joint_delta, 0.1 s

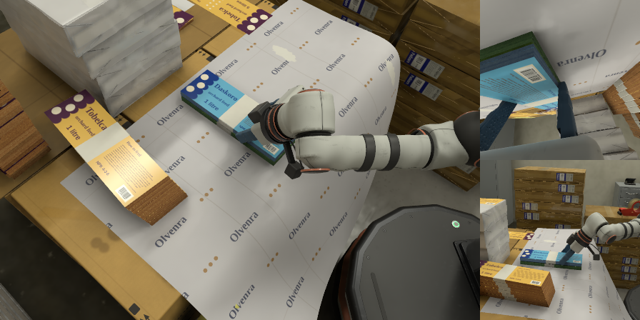R joints 9 1 86 -25 -70 48, 485 -308 516, 41 -40 -82, 70 71 0, 87. Torso joints 507. Camera 569 122 1137, -10 -51 -85, -99 10 5

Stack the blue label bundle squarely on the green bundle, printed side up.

R501499491495505505490
